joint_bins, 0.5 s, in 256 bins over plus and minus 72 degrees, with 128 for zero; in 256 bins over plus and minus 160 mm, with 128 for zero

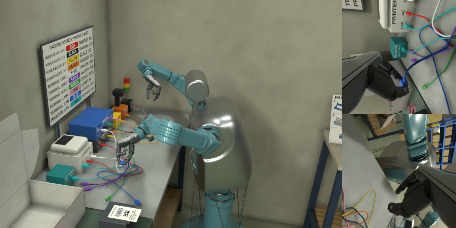R joints 124 71 -80 89 151 -115 -126, 426 -325 215, 20 54 -82, -94 35 0, 15, tips 15 26 124, 15 68 125, 6 44 74. L joints 149 45 -123 133 61 -97 59, 516 297 132, 9 71 -70, -99 12 0, 5, tips 15 -32 124, 16 -60 126, 7 -44 65. Torso joints 142. Base. Camera 304 1677 974, 0 -92 -40, -100 -2 4

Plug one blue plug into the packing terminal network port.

128 128 128 128 128 128 128 40 128 128 128 128 128 128 128 128 128 126 127 138 124 123 152 102 0 128 126 127 128 130 127 128 127 127 127 128 128 128
